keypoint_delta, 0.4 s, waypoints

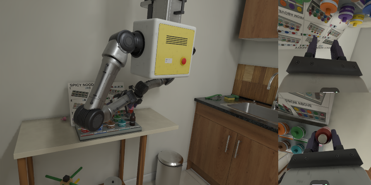R -22 413 1243, -35 88 31, 66 0 75, 38. L -151 371 1098, -67 51 55, -63 1 -78, 42. Base. Camera 537, 2 24 97, 100 -8 0

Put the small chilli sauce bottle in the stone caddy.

R475523448507501515509501501 L390476521524552417489552437 B500500500
